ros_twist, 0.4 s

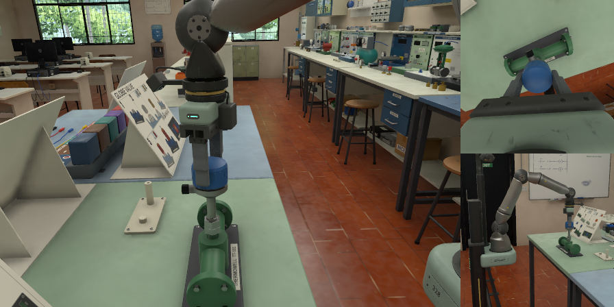R 530 -84 205, 0 0 -100, -30 -95 0, 59. Camera 499 429 428, -1 -93 -36, -100 2 -2

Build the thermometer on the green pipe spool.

twist: {linear: {x: 0.000, y: 0.001, z: -0.001}, angular: {x: 0.01, y: 0.00, z: -1.15}}
gripper: {position: 0.053}
